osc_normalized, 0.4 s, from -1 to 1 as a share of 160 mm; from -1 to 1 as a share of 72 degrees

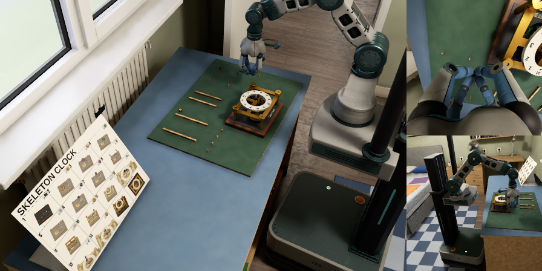R 529 -116 115, 0 -1 -100, 50 86 0, 12, tips 0 -15 157, 16 0 157, 0 16 157, -16 0 157. Base. Camera -13 1253 1139, 35 -62 -70, -87 -49 0

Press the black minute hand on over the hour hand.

[-0.230, 0.486, 0.180, 0.004, -0.003, -0.091, 1.00, 0.000, 0.000, 0.000, 0.000, 0.000, 0.000, 0.000, 0.000, 0.000, 0.000, 0.000, 0.000, 0.000, 0.000, 0.000]
